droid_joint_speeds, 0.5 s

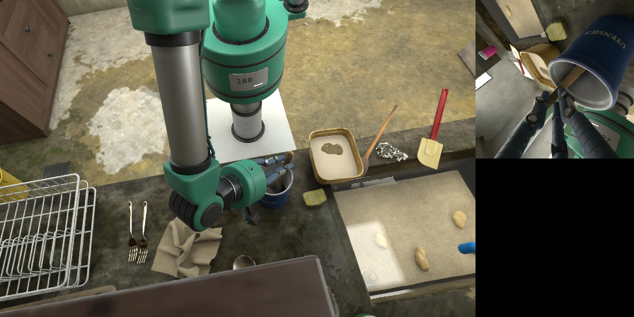R joints 16 30 23 97 35 78 111, 557 24 972, -41 71 -58, 29 -50 -82, 21. Torso joints 148. Camera 838 -94 1615, -45 0 -89, 16 98 -8

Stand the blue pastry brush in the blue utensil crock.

[0.00, 0.00, 0.00, 0.00, 0.00, 0.00, 0.00, 0.64, 0.000]
